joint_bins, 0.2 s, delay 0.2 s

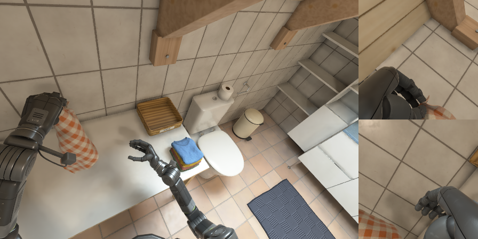R joints 17 12 -10 119 33 -33 83, 537 -90 229, 43 89 13, 90 -44 0, 60, tips 15 9 124, 21 84 126, 4 84 125, -13 84 122, -28 87 109. L joints 89 25 -31 90 49 -67 3, 627 116 508, 72 -22 -66, -51 49 -71, 0, tips 15 -42 123, 21 -56 125, 4 -54 125, -13 -51 122, -27 -52 109. Torso joints 249. Base. Camera 167 70 994, 45 -47 -76, -48 -84 23

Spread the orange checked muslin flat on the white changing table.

133 138 124 123 143 132 125 158 128 128 128 128 128 128 128 128 128 128 128 128 128 128 128 129 130 129 124 145 128 106 1 128 128 128 128 128 128 128 128 128 128 128 128 128 128 128 128 128 128 128
